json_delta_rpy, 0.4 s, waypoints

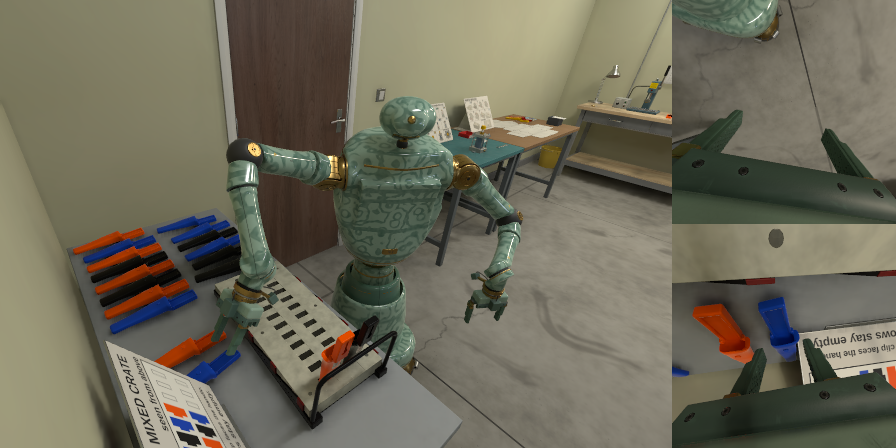R 542 -543 835, 39 -43 -81, 74 67 1, 52. L 339 326 627, 0 0 -100, 0 100 0, 110. Base. Camera 1149 -400 1515, -85 16 -49, 16 99 6

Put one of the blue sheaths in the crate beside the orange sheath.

{"right": {"position": {"x": -0.7, "y": -5.1, "z": -41.3}, "rotation": {"roll": -1.3, "pitch": -0.2, "yaw": -0.5}}, "left": {"position": {"x": -0.1, "y": 0.2, "z": 0.0}}}
